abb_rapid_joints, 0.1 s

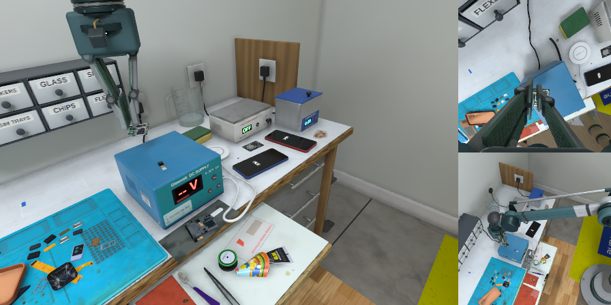R joints 33 51 115 1 90 43, 920 -571 197, 1 1 -100, -97 -24 -1, 8. Torso joints 187. Camera 663 -40 412, 6 -85 -52, -100 -3 -6
MoveAbsJ [32.8,50.9,114.6,0.5,89.9,43.5], vmax, fine, tool0;
g_MoveTo 7.9;
Set_torso [186.8];

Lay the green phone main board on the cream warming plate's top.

MoveAbsJ [35.6,51.1,114.5,-0.1,90.0,40.7], vmax, fine, tool0;
g_MoveTo 0.0;
